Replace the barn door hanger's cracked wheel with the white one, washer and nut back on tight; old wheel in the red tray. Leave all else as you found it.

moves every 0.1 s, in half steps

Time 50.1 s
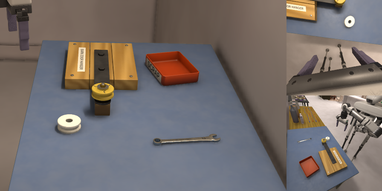C529 R432617518500600501544501410110e382586587

hold
B505500500
B517500500
B534500500
B547500500
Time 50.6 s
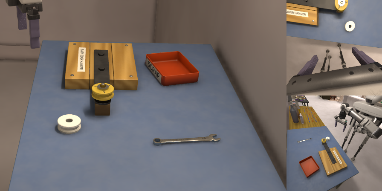C529 R438617521500600501544501410110e388586590

B554500500
B553500501
B546500501
B532500500
B515500500
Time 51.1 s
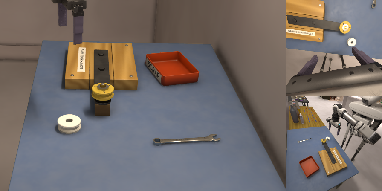C529 R462617533499600500545501410110e411586602

hold
hold
hold
hold
hold
hold
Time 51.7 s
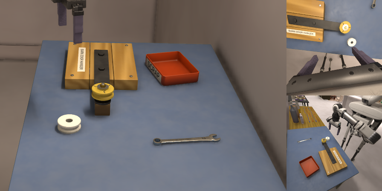C529 R461617533500600500545501411110e411586602

R508504495500506500460
R520510490500512500460
R538520484500520500460
R551530476498528499500
R562540469500532500500
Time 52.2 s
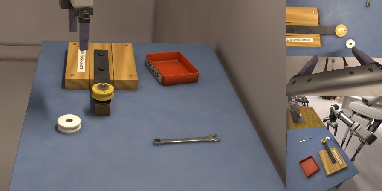C529 R469621529499600500531500405110e419589600

R567546469501532498500
R563550472501526498460
R554550475501520498460
R538540482501510498460
R523526489501504498460
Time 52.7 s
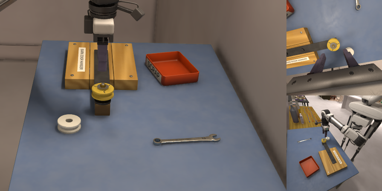C529 R483633522500600501511501401050e433595594

R510512497
R503504499498500499500
hold
hold
hold
hold
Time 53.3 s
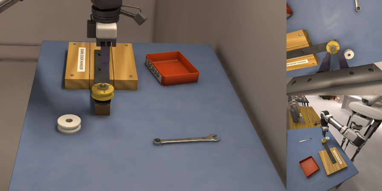C529 R485635522500600500511500401024e434597594

R499512502
R496528505
R497546509
R497556509
R498548506
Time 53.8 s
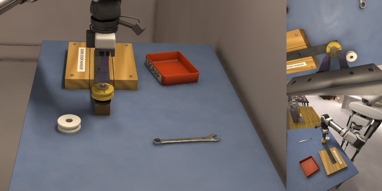C529 R484642523500600500511500401024e433601596

R499534502
R500522500
R500516500
R500508500
hold
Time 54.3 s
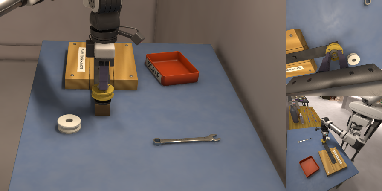C529 R484648523500600500511500401024e433604597

hold
R500502500500500500497
R500498500500500500476
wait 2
R498498499
hold
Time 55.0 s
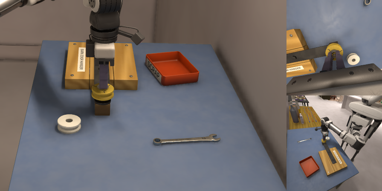C529 R484648523500600500511500401012e433603597

hold
R500498500500498500500
R500498500500482500500
R500498500500464500500
R500498500500456500500
R500498500500456500500
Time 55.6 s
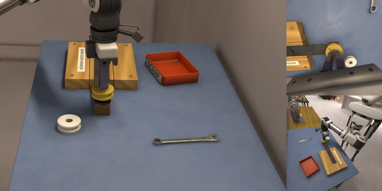C529 R484648523500600500527500404012e432602597

R500498500500472500500
R500498500500490500500
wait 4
R498496499
hold
hold
R498496499500452500500e492476497
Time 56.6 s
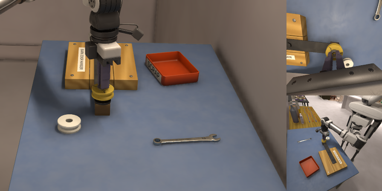C529 R484648523500600500543500409012e432600597

R498496499500404500500
R498496499499384502500
R499496497497384501500e491476495
R499496497498384499500e496490499
R501496498498384499500e500500500
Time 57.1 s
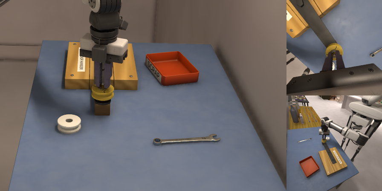C529 R483648524500600501597500474012e429593595

R501496498498384499500e500500500
R501496498498384499500e502506501
R501496498498384499500e499502502
R501496498498384499500e498496499
R503496499498382499500e500500500
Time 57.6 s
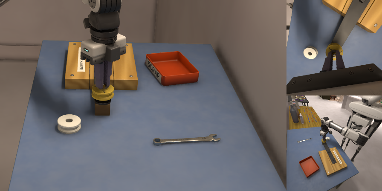C529 R483648524500600501562500579012e430593595

R503496499498382499500e497498501
R503496499498384499500e501506503
R503496499499384497500e496494499
R503496499499382497500e499502502
R502496501499382497500e498498499
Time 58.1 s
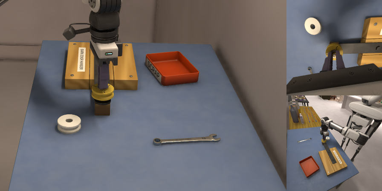C529 R483648523499600500460499592012e430593595

R502496501498384499500e502506501
R502496501498384499500e498496499
R502496501500384500500e502504501
R502496501500390500510e498496499
R502496501501430498508
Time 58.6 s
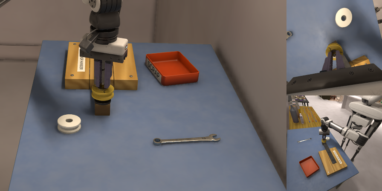C529 R483648523500600500401500512012e430593595

R501496503501474498500
R501496503500496500500
hold
hold
R498500499500508500500
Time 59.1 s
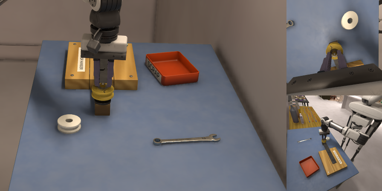C529 R484648523500600500400500500020e429592595

R498500499500548500500
R500500500500592500500e512538509
R500502500500616500500
R500502500501620498500
R500500500501618498500
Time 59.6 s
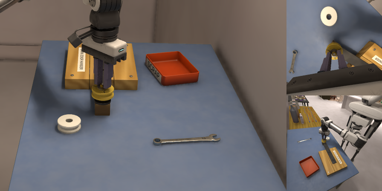C529 R484648523500600500429500570020e432600596

R500500500502618501500
R500500500502620501500e504508499
R500502500500620500500
R500500500500618500500e497496501
R500500500500618500500e497496501
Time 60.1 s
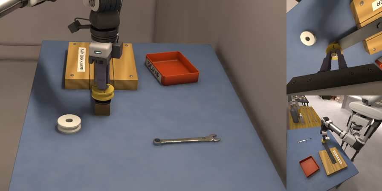C529 R484648523500600500529500596020e433604596

R500500500500620500500e497496501
R500500500500620500500e497496501
R500500500500620500500
R500500500501620498500e501498498
R500500500500618500500e500500500
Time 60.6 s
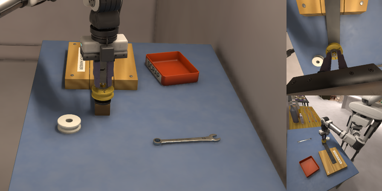C529 R484648523500600500598500518020e433604597

R500500500500618500500e503504499
R501500498500620500500e500498500
R500500500500620500500
R500500500500618500500e498494499
R500500500500618500500e498496499
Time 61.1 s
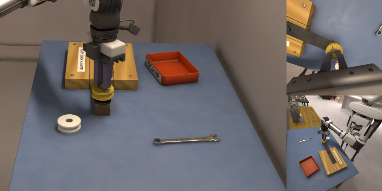C529 R484648523500600500562500421020e433604597

R500500500501620498500e497498501
R500500500501620498500e500500500
R500500500502620501500
R500500500502612501480
R500500500500570500500
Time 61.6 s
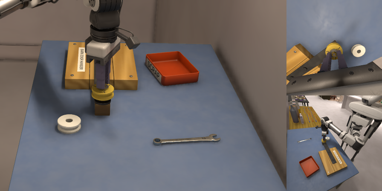C529 R483648523500600500460500408020e434606596

R499500502500526500500
hold
hold
hold
R500500500500492500500
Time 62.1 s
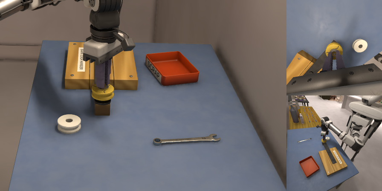C529 R483648523500600500450500413012e435607597

R500500500500452500500
R500500500500408500500
R500500500500386500500e485458499
R502500501500382500500
R502500501500380500500
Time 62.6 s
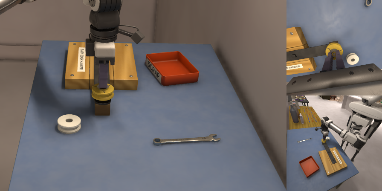C529 R483648523500600500524500403012e432600596

R502500501500380500500
R502500501500380500500
R502500501500380500500e494486498
R502500501500380500500
R500500500500382500500e500500500
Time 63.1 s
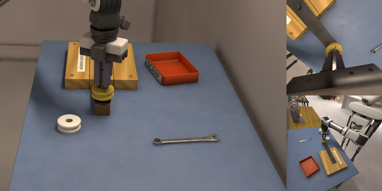C529 R483648523500600500597500478012e429592595

R500500500500382500500e497498501
R500500500500382500500e501508503
R500500500500380500500e497498501
R500500500500380500500e501506503
R500500500500380500500e500498500
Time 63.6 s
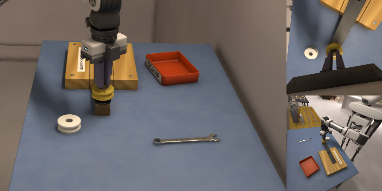C529 R484648523500600500565500576012e430593595

R500500500500380500500e501506503
R500500500500382500500e497498501
R500500500500382500500e501506503
R500500500498380499500e497498501
R500500500498380499500e497498501
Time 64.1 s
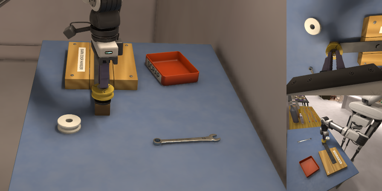C529 R484647523500600500463500593012e430593595

R500500500500380500500e498496499
R500500500500382500500e499502502
R500500500500382500500e500500500
R501500498500388500510
R501500498498428499508
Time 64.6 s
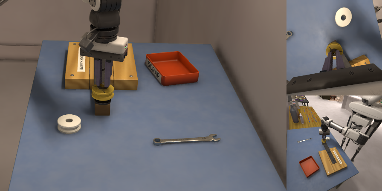C529 R483647523500600500401500512012e429591595

hold
R500500500500496500500
hold
R500500500
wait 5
R500502500
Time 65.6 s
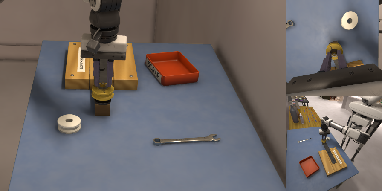C529 R483647523500600500400500500020e428589595

hold
hold
hold
R500500500500548500500
R500500500500596500500e514542509
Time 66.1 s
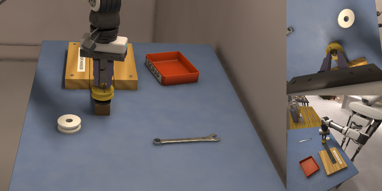C529 R483648523500600500403500523020e429591595

R500500500500618500500
R500500500500620500500
R499500502500620500500
R499500502501618498500
R500500500501618498500e508524503
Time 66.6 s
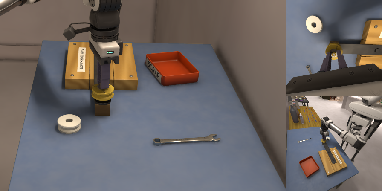C529 R483648523500600500475500597020e432602597

R501500498500620500500e504506499
R500500500502620501500
R500500500502618501500e497494501
R500502500500618500500
R500500500500620500500e497498501
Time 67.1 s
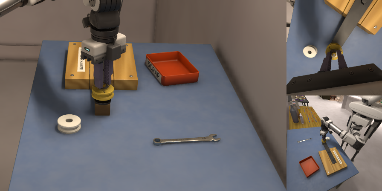C529 R483648523500600500574500567020e433604597

R500500500500620500500e497496501
R500500500500618500500e500498500
R500500500500620500500e497496501
R500500500500620500500
R500500500500620500500e501498498
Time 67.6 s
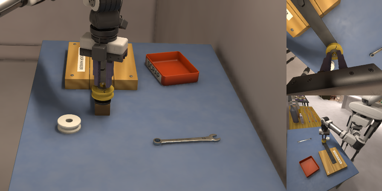C529 R483648523500600500594500465020e433604597

R501500498500618500500e500498500
R500500500501618498500e502508501
R500500500500620500500e497496501
R500500500500620500500
R500500500500620500500e498492499
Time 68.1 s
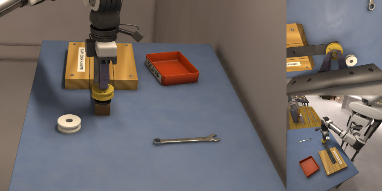C529 R484648523500600500512500401020e433604597

R500500500500620500500e497496501
R499500502503610499480
R500500500501570498500
R500500500500528500500
R500500500
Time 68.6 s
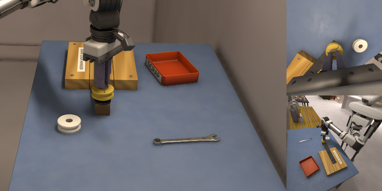C529 R483648523500600500449500414012e434605597

hold
hold
R500500500500490500500
R500500500500450500500
R500500500500408500500
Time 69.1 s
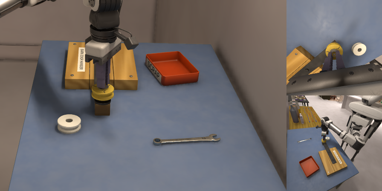C529 R483648523500600500472500404012e433604597

R500500500500386500500
R500500500500382500500
R500500500500380500500
R500498500500380500500
R500498500498382499500e491478497
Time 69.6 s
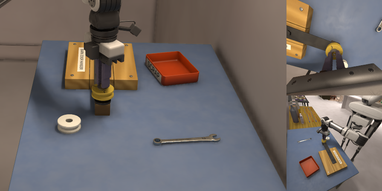C529 R483648523500600500572500430012e430594595

R500498500498382499500e494488498
R500498500498380499500e499502502
R500498500498380499500e499502502
R500498500498382499500e501506503
R500498500498382499500e498498499
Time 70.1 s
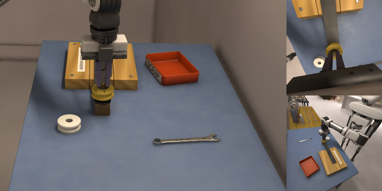C529 R483648523500600500595500531012e430593595

R500498500498380499500e499504502
R500498500498380499500e497500501
R500498500498380499500e498496499
R500498500500380500500e498496499
R500498500500382500500e500500500
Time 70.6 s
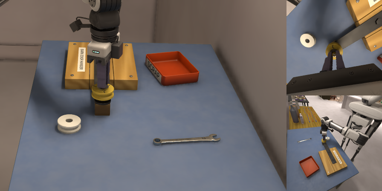C529 R483648523500600500516500599012e429592595

R500498500498382499500e499502502
R500498500498380499500e499502502
R500498500500380500500e503502499
R500498500500380500500e500500500
R500498500498380499500e500502500
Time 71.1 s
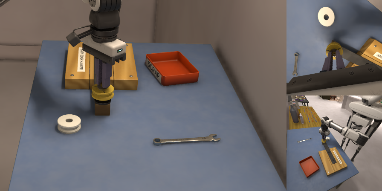C529 R483647523500600500420500560012e430593595

R500498500498382499500e496492499
R500498500498390499510e497500503
R500498500500428500508
Re501506503
hold
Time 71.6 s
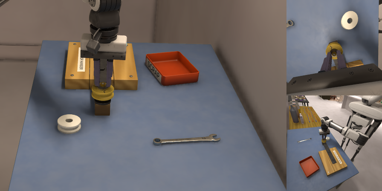C529 R483647523500600500400500500022e430593595

R500500500
R500502500500500500500
R500500500500508500500
R500500500500548500500
R500500500500592500500
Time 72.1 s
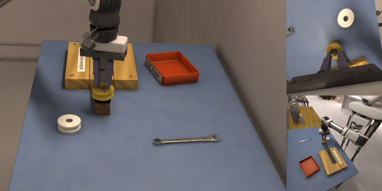C529 R484647523500600500403500523020e430594596

R500502500500614500500
R500500500500618500500e515546505
R500500500500620500500
R500500500500620500500e504510499
R500500500501620498500
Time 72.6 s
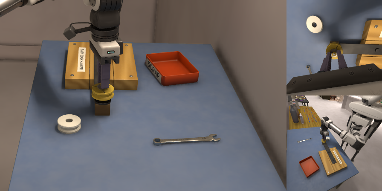C529 R484647523500600500475500597020e433603597

R500500500501620498500e498494499
R500502500502620501500e497494501
R500500500502618501500
R498500499500618500500e500500500
R500500500500618500500
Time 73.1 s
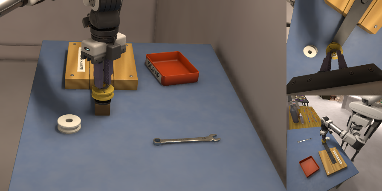C529 R483647523500600500574500567020e433603596

R499500502500620500500e496492501
R500500500500620500500e498496499
R500500500500620500500e502506501
R501500498500620500500e500498500
R500500500500618500500
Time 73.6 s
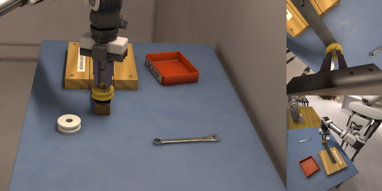C529 R483647523500600500594500465020e433603597

R500500500501618498500e499492497
R500500500500620500500e497496501
R500500500502620501500e502504501
R500500500500620500500e500500500
R500500500500618500500
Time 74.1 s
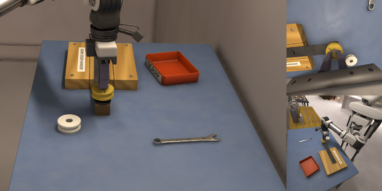C529 R483647523500600500512500401020e433603597

R500500500501618498500e497498501
R500500500501612498480e498494499
R500500500502572501500
R500500500
R500500500500504500500
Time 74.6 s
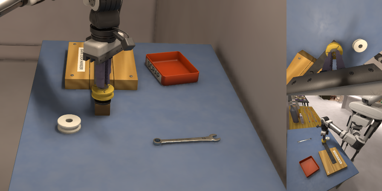C529 R483647523500600500450500413012e433603596

hold
hold
R500500500500450500500
R500500500500402500500
R500500500500382500500
R500500500498382499500
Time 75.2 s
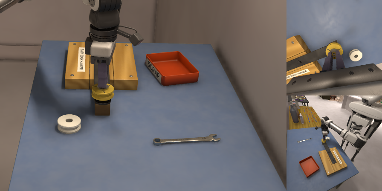C529 R483647523500600501504501400012e432598596

R500500500498382499500e481454493
R500500500498382499500e490480498
R500500500500380500500e496492499
R500500500498380499500e500500500
R500500500498380499500e497498501
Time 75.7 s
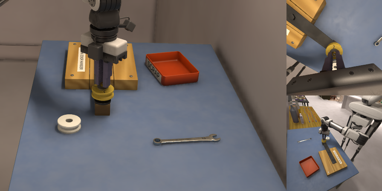C529 R483647523500600500590500457012e429592595

R500500500498382499500e500502500
R500500500500382500500e500500500
R500500500498380499500e502506501
R500500500498380499500e499502502
R500500500498382499500e499502502
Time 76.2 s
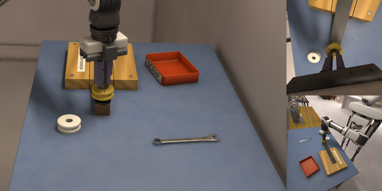C529 R483647523500600500580500560012e430593595

R500500500500382500500e497496501
R500500500497380501500e500502500
R500500500498380499500e499502502
R500500500500380500500e501506503
R500500500500380500500e500500500
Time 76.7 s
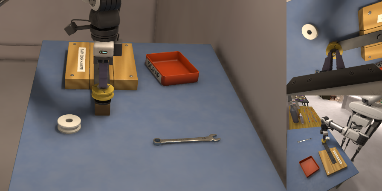C529 R484647523500600500484500599012e430593595

R500500500498380499500e499504502
R500500500498382499500e497500501
R500500500498382499500e499504502
R500500500498380499500e500500500
R500500500498388499510
